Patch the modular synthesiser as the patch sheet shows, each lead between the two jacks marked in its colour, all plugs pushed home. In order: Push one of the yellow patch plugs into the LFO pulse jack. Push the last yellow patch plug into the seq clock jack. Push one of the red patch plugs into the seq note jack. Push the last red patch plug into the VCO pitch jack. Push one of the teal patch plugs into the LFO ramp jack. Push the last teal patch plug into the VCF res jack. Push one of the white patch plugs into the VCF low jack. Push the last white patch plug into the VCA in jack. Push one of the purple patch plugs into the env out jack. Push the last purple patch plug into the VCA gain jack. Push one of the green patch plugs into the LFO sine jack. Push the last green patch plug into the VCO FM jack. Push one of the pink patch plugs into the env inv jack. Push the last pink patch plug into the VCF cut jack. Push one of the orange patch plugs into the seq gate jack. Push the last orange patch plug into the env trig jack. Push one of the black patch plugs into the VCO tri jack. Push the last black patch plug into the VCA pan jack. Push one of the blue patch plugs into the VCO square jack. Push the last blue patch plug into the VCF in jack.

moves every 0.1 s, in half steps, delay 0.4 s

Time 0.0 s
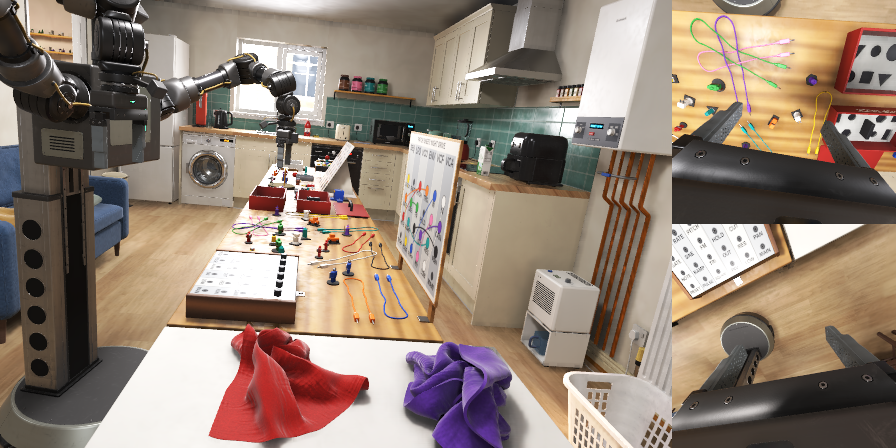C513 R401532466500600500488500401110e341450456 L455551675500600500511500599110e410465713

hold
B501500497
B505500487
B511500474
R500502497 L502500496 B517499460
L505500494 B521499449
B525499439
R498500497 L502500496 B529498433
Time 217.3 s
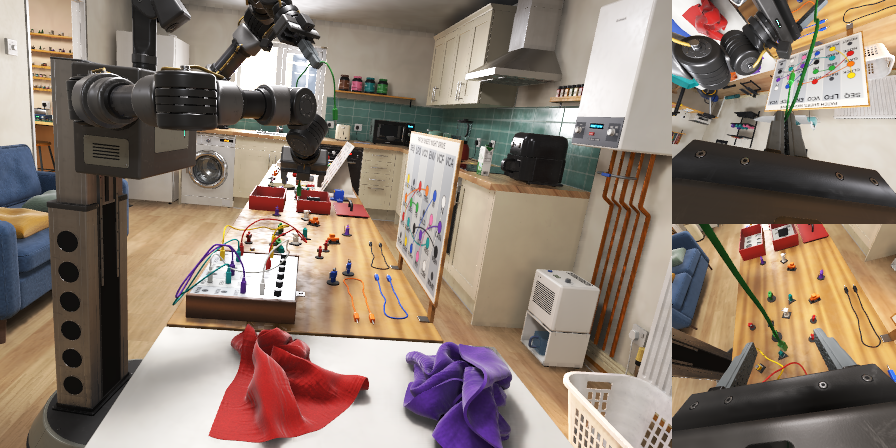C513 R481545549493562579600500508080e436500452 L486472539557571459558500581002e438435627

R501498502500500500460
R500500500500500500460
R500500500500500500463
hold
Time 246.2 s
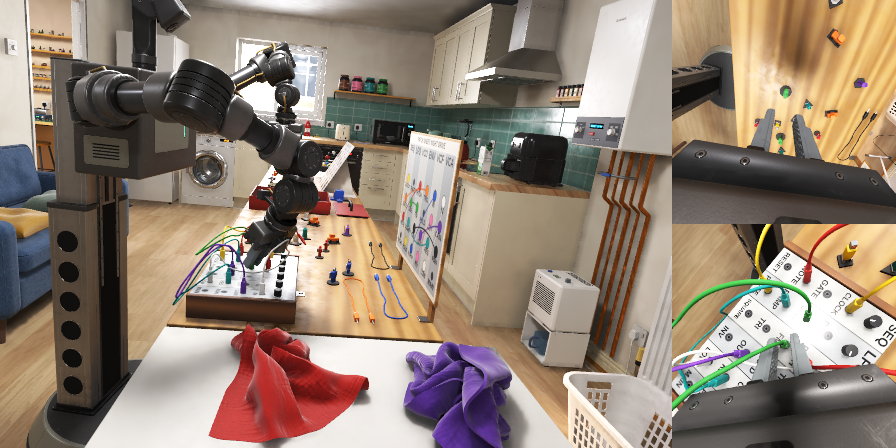C513 R458589504456584532558499581019e440498457 L459543633500600500600500497026e442456690

R528424481
R527408479
R510398487496500495500e484424505
R480396503489500488500e457408483
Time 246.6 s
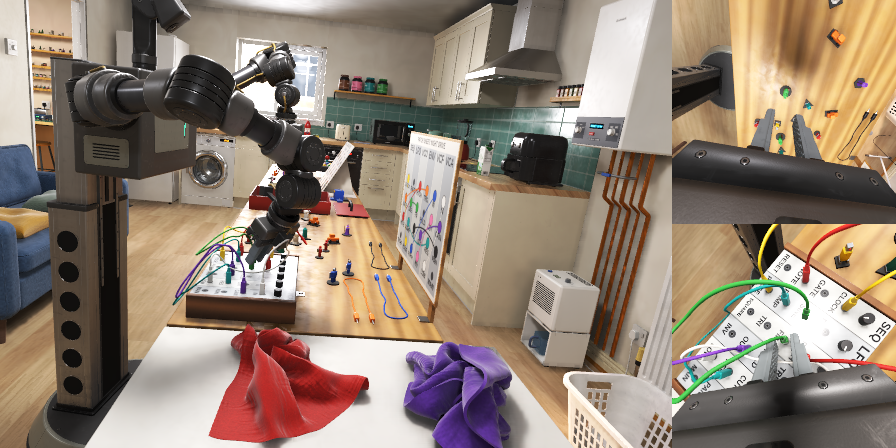C513 R461584502456584532558499582019e440493458 L459543633500600500600500497026e442456690

R447404520485500481524e435416461
R427414533483500478500
R425430534484500479540
R435442530485500481540
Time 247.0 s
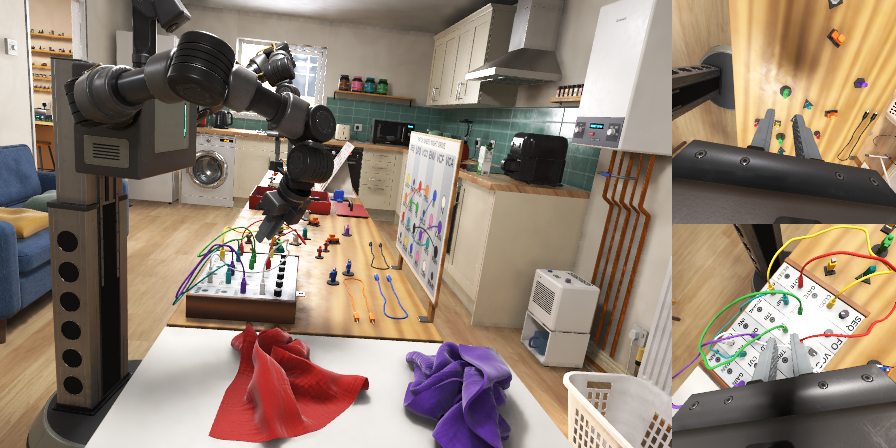C513 R465566499457585531558499581019e436479458 L459544633500600500600500497026e442456690

R450456523489500486540
R463466518493498490539
R477480510496500495500
R489490506499500498500
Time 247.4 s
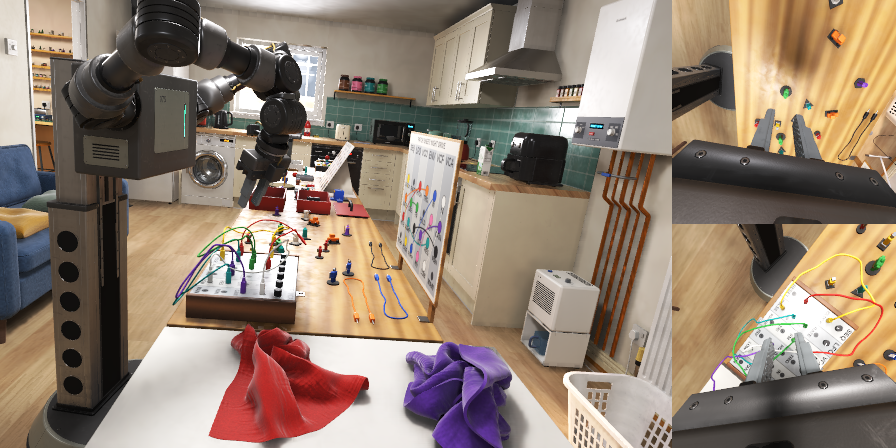C513 R452551505470593521558500581044e424469450 L458543633500600500600500497026e442456690

hold
R500500500
hold
hold
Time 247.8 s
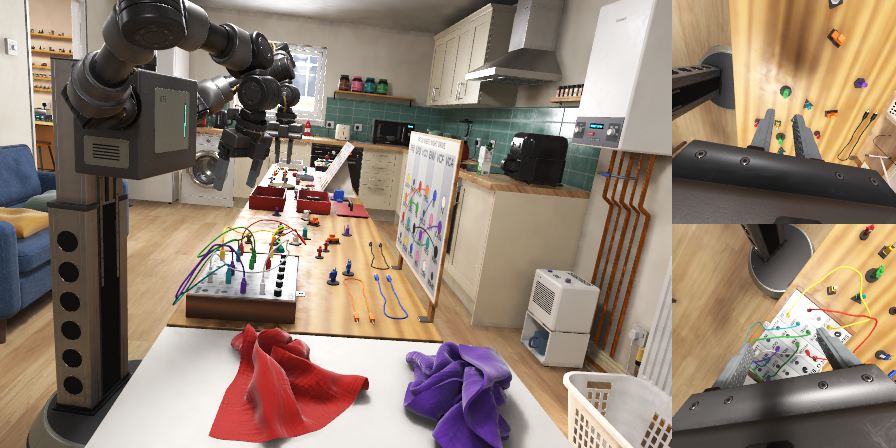C513 R445545507477596516558500582090e421465449 L458543633500600500600500497026e442456690

hold
hold
R498502501
hold
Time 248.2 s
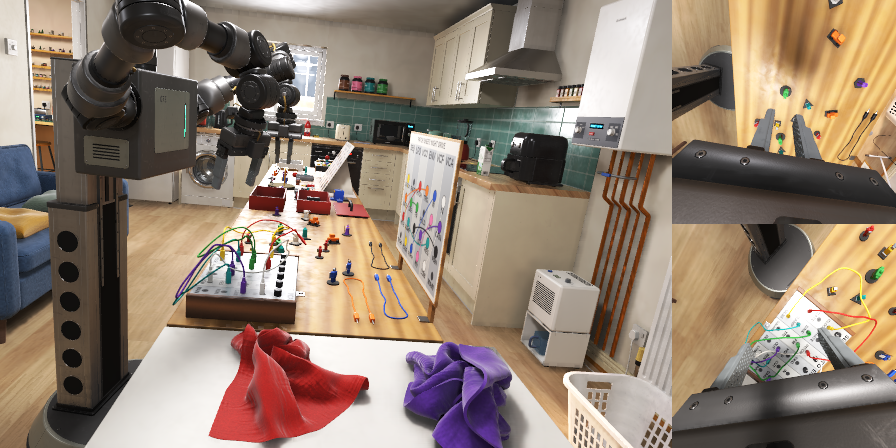C513 R445545508476596517558500582090e421465449 L459543633500600500600500497026e442456690

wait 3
B494500500
B485500500
B473500500
B462500500
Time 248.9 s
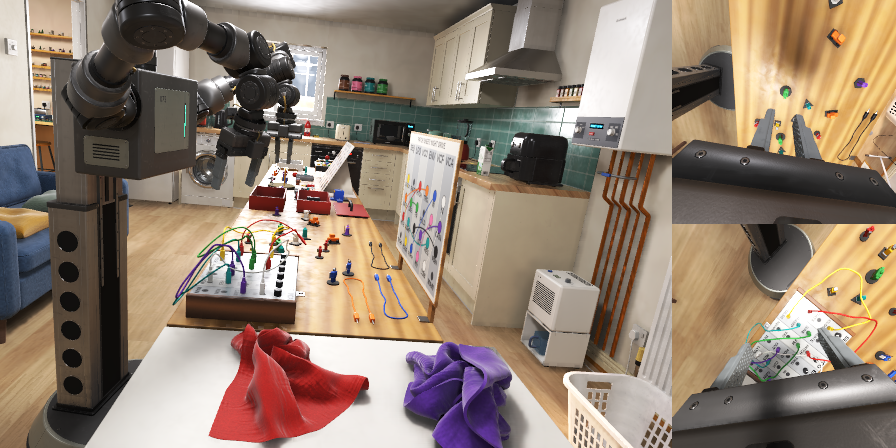C513 R445545508476596517558500582090e421465449 L459543633500600500600500497026e442456690

B452500500
B444500500
B438500500
B433500500
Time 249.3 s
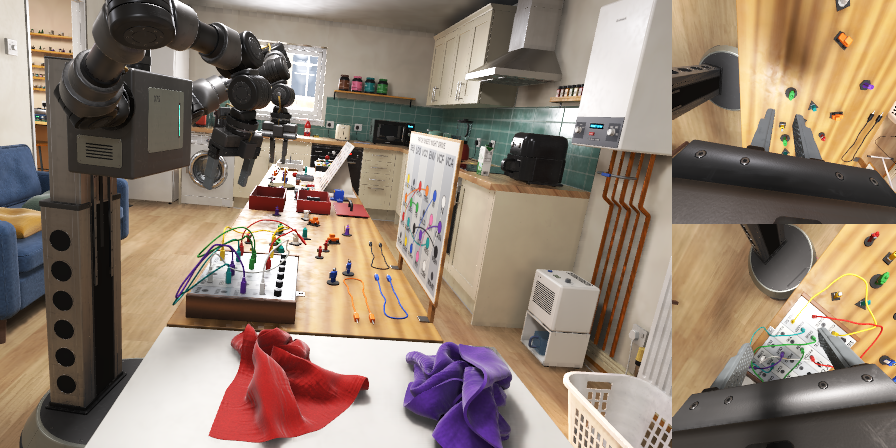C513 R436545509476596517558500582090e411466450 L450544634499600500600501497026e433456691

B430500500
B429500500
B431500500
B434500500
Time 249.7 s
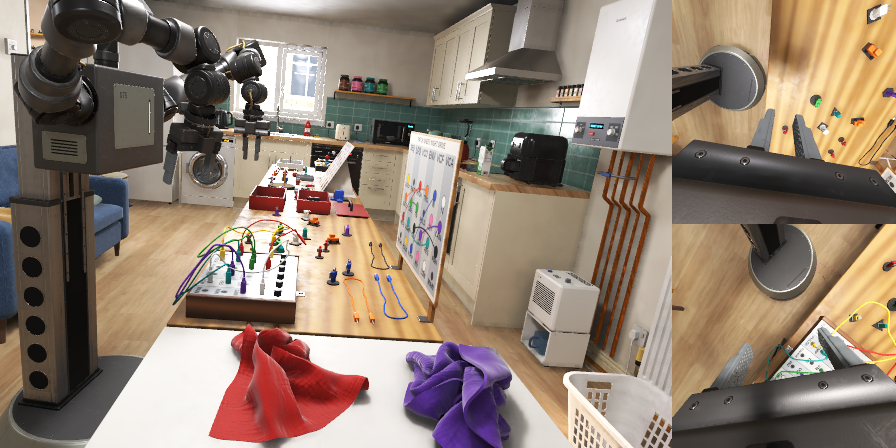C513 R411545511476596517558500582090e387465453 L424544636500600500600500497026e408456694

B440500500
B447500500
B455500500
B465500500
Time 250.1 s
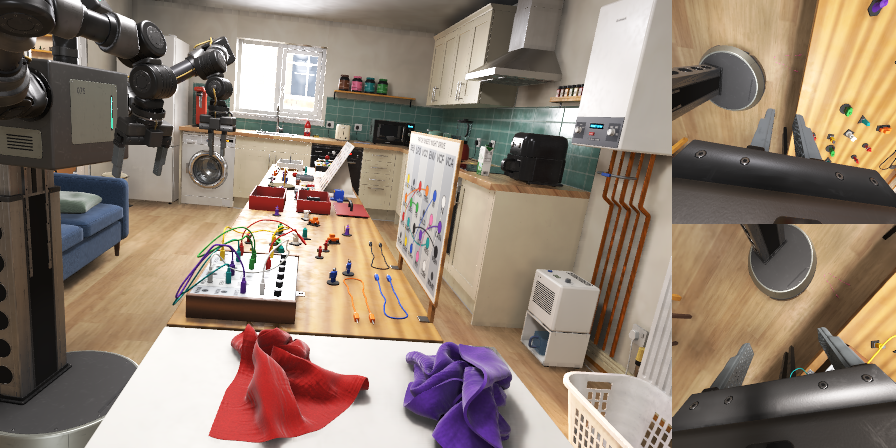C513 R382545514477596517558500582090e358465455 L395543639500600500600500497026e380456696

B476500500
B489500500
hold
hold
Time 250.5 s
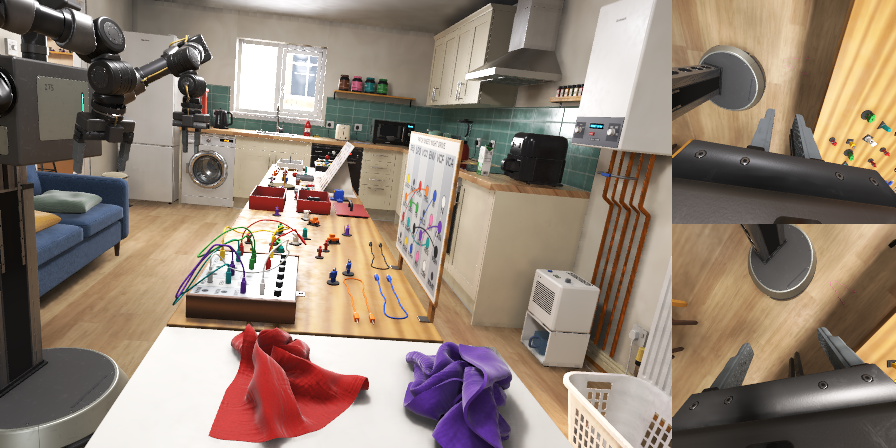C513 R362545515477596517558500582090e339465457 L376543641500600500600500497026e360456698

B500500500
R497504500 L497504500
R496508501e500510500 L496508501e500510500
R497518500e500520500 L497518500e498520501
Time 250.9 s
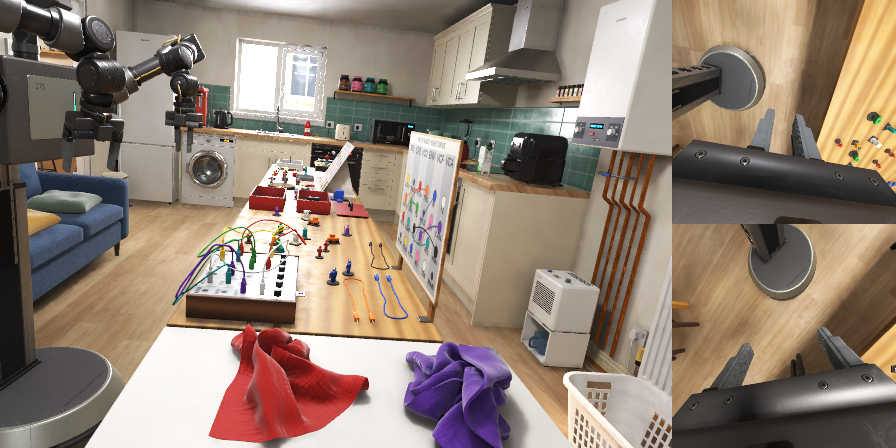C513 R361545516476596517558500582090e336465457 L374543641500600500600500497026e358456698

R503526500e498528501 L503526500e498528501
R503532500e500532500 L503532500e498532501
R500538500e500538500 L500538500e500538500
R497546500e500544500 L497546500e502544499
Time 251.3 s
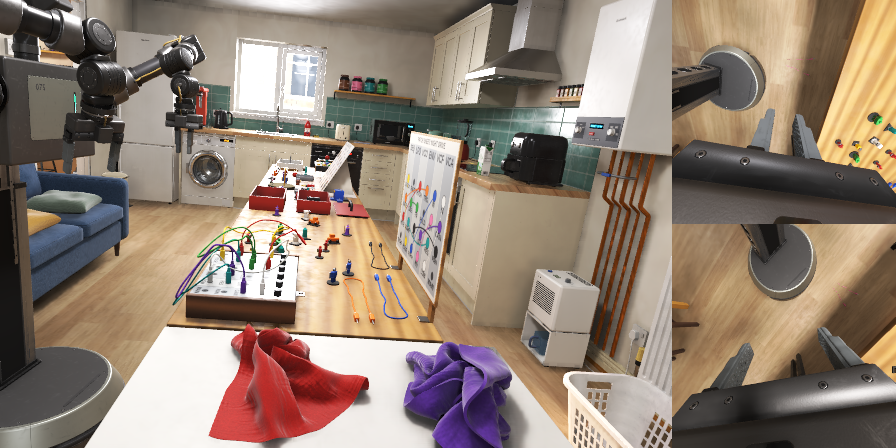C513 R360547516477596517558500582090e336467457 L373545641500600500600500497026e358458698

R497552500e502550499 L497552500e503550500
R500556500e503552498 L500556500e504552499
R503550500e502550499 L503550500e503548500
R500548500e500548500 L501548502e500546500
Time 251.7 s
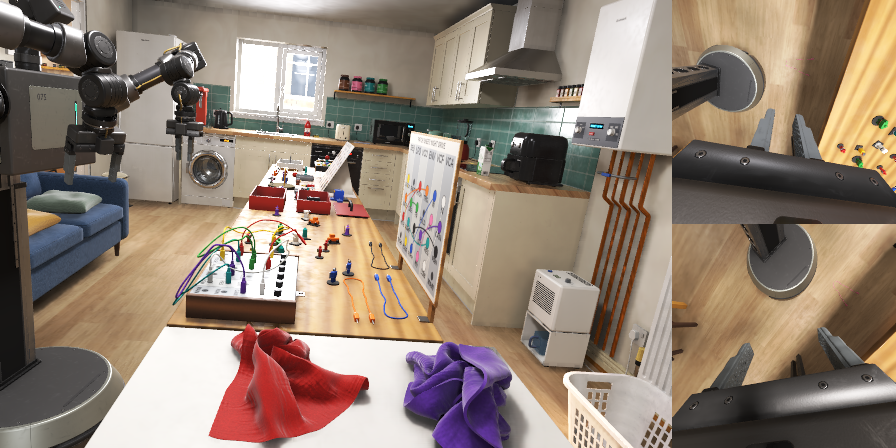C513 R360554516476596517558500582090e336475457 L374553641500600500600500497026e358465698

R500548500e500548500 L500548500e500548500
R497548500e500548500 L497548500e500550500
R500548500e500548500 L500546500e500548500
R500546500e500546500 L500546500e500546500
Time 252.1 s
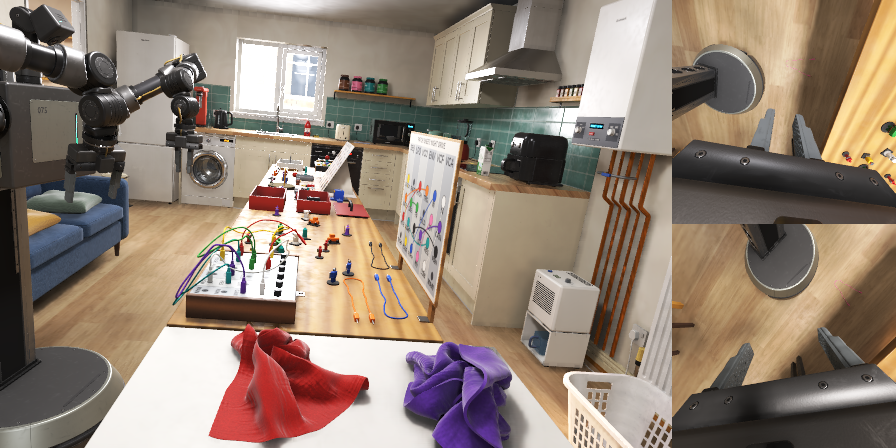C513 R360564516476596517558500582090e337484457 L374563641500600500600500497026e358474698

R500544500e500546500 L500544500e500544500
R500542500e500544500 L500544500e500544500
R500542500e498544501 L500542500e498544501
R500546500e500546500 L500546500e498546501
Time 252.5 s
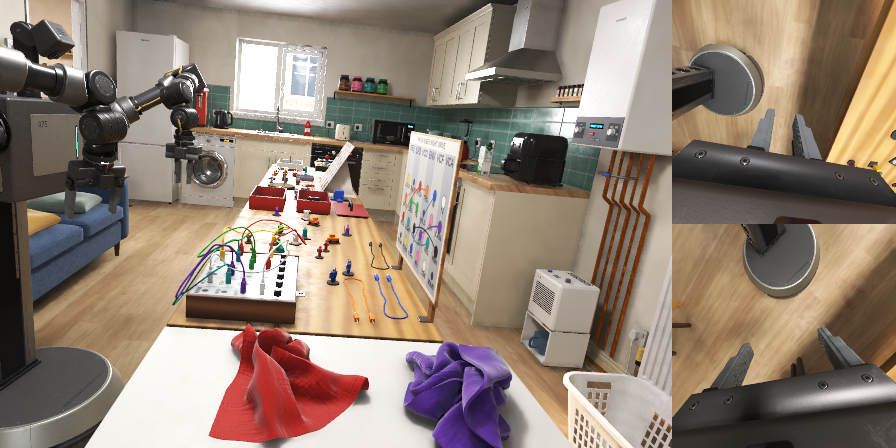C513 R360574516476596517558500582090e337493457 L374572641500600500600500497026e358484698

R500550500e500548500 L500550500e500548500
R500550500e500548500 L500548500e500548500
R500546500e500546500 L500546500e500548500
R500546500e500548500 L500546500e500548500
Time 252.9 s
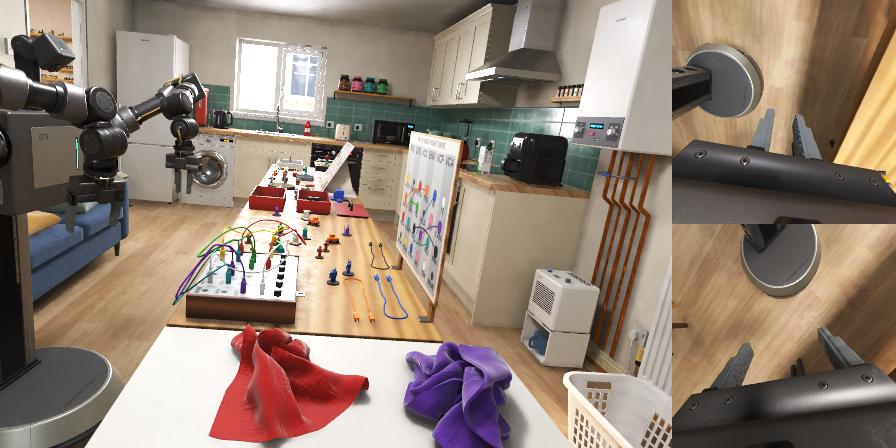C513 R360582516476596517558500582090e337502457 L374581641500600500600500497026e358492698

R498546501e500548500 L498548501e500548500
R500548500e500548500 L500546500e500548500
R500548500e500548500 L500548500e500548500
R500548500e500548500 L500548500e500548500
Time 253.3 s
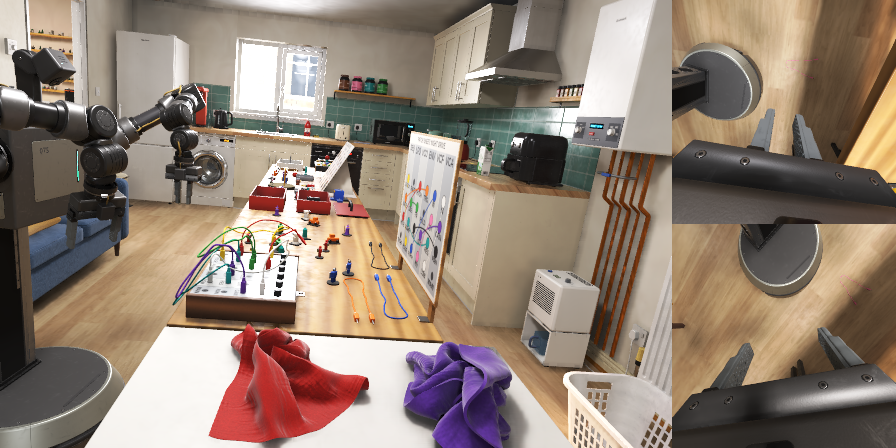C513 R360591516476596517558500582090e337511457 L374590641500600500600500497026e358502698

R500546500e500546500 L500546500e500546500
R500544500e500544500 L500542500e500544500
R500542500e500544500 L500542500e500544500
R498544501e499544498 L500544500e500544500
